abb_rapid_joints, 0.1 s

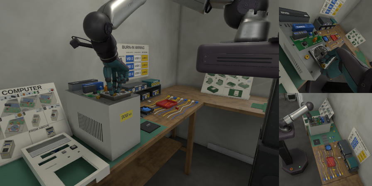R joints -11 67 56 99 101 -91 -15, 410 252 280, 1 1 -100, 41 -91 0, 22, tips 15 28 124, 24 65 126, 7 66 126, -10 41 66, -21 39 60. Torso joints 893. Base. Camera -26 614 422, 63 -73 -26, -76 -65 0
MoveAbsJ [-10.6,66.7,56.2,99.3,100.6,-90.5,-14.7], vmax, fine, tool0;
g_MoveTo 22.1;
Set_thumb [15.3,28.2,124.4];
Set_index [23.5,64.8,125.8];
Set_middle [6.5,65.7,125.6];
Set_ring [-9.7,40.7,66.4];
Set_little [-21.0,38.8,59.8];
Set_torso [893.3];
Set_base [0.0,0.0,0.0];

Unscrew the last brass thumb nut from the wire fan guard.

MoveAbsJ [-11.0,71.2,56.1,84.6,120.1,-97.1,7.3], vmax, fine, tool0;
Set_thumb [15.5,28.3,124.4];
Set_middle [6.6,65.2,125.6];
Set_ring [-9.7,40.7,65.9];
Set_little [-20.8,38.7,59.8];
Set_base [-0.1,-0.1,0.0];
